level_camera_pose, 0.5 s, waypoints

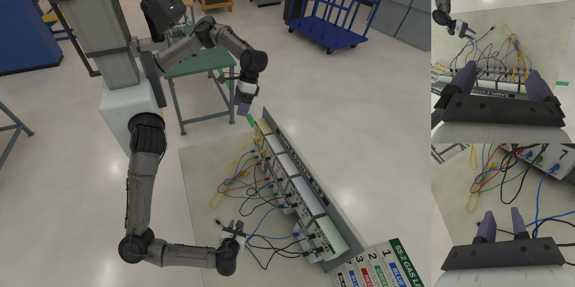R 33 891 321, 28 47 84, 95 -1 -31, 32. L 63 509 641, -27 92 -29, -8 28 96, 94. Base. Camera 1033, -5 74 67, 100 6 0
R508723330528547584595499469032 L516627410473592471492528596094 B500500500

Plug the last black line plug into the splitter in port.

R494743335496547588600500505032
